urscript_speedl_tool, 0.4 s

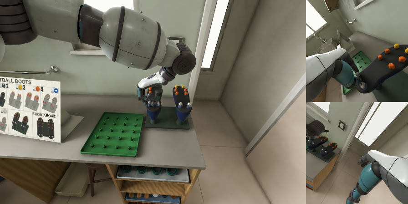R 449 45 202, 0 100 0, 5 0 100, 119, tips 21 -14 152, 30 130 154, 6 130 155. L -17 340 464, -2 100 1, 98 2 -19, 5, tips 22 -39 153, 24 -76 155, 8 -54 92. Base. Head 3 36. Camera 514, 0 59 81, 100 0 0

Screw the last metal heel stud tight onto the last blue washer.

speedl(in_tool([0.000, 0.000, 0.000, 0.00, 0.00, 0.00]), a=5) # right
rq_move(0) # right
set_thumb([0.000, 0.000, 0.000]) # right
set_index([0.000, 0.000, 0.000]) # right
set_middle([0.000, 0.000, 0.000]) # right
speedl(in_tool([0.002, -0.002, 0.001, 0.00, 0.00, -0.07]), a=5) # left
rq_move(255) # left
set_thumb([0.002, -0.033, -0.010]) # left
set_index([0.005, 0.034, -0.011]) # left
set_middle([0.000, 0.000, -0.010]) # left
set_base([0.000, 0.000, 0.000])
set_head([0.00, 0.00])
